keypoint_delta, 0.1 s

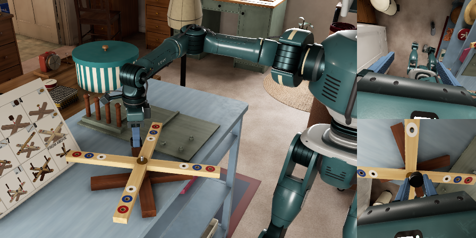R -115 609 929, 0 100 0, -15 0 99, 35. L 520 340 664, 0 100 0, -82 0 57, 110. Base. Camera 1604, 1 50 87, 100 -2 0

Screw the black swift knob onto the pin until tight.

R486504477497500536502500466 L500500500
